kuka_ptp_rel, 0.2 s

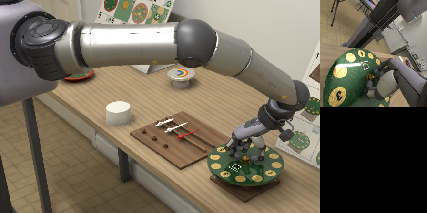R joints 106 51 25 63 -24 -80 -145, 426 -358 61, 1 -1 -100, -57 82 -1, 13, tips 14 21 91, 14 58 91, 5 37 62, -8 34 55. Torso joints 827. Base. Camera -325 -1058 747, 52 72 -47, 80 -60 -4

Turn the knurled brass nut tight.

PTP_REL {A1 -0.51, A2 -2.60, A3 -0.17, A4 -0.34, A5 -4.02, A6 -2.39, A7 -7.61}
GRIP(8.2)
SET_thumb({thumb_x -0.1, thumb_y 4.9, thumb_z -1.0})
SET_index({index_x 0.2, index_y -5.0, index_z 0.1})
